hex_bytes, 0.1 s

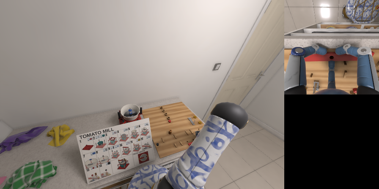R 457 733 393, -1 100 1, -97 -1 23, 30, tips 0 -22 131, 19 9 131, -23 13 132. Base. Camera 1621, 0 57 82, 100 0 0

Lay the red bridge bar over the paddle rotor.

7FB89A76D800800800E41800800800800800800800800800800800800
